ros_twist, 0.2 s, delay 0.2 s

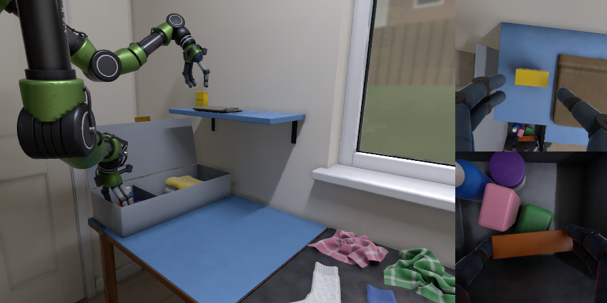R 354 107 67, 21 -3 -98, 7 -100 5, 92, tips 0 -54 145, 12 50 147, -12 59 146. L 740 117 483, 27 0 -96, -1 -100 -1, 63, tips 0 41 146, 12 -39 147, -12 -39 147. Base. Camera -89 -759 467, 74 64 -22, 66 -76 1

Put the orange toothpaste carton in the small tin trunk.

right_twist: {linear: {x: 0.000, y: 0.000, z: 0.000}, angular: {x: 0.00, y: 0.00, z: 0.00}}
right_gripper: {position: 0.108}
right_thumb: {thumb_x: 0.000, thumb_y: -0.037, thumb_z: 0.001}
right_index: {index_x: 0.000, index_y: 0.045, index_z: 0.000}
right_middle: {middle_x: 0.000, middle_y: 0.029, middle_z: 0.000}
left_twist: {linear: {x: 0.000, y: 0.000, z: 0.000}, angular: {x: 0.00, y: 0.00, z: 0.00}}
left_gripper: {position: 0.063}
left_thumb: {thumb_x: 0.000, thumb_y: 0.000, thumb_z: 0.000}
left_index: {index_x: 0.000, index_y: 0.000, index_z: 0.000}
left_middle: {middle_x: 0.000, middle_y: 0.000, middle_z: 0.000}
cmd_vel: {linear: {x: 0.000, y: 0.000}, angular: {z: 0.00}}
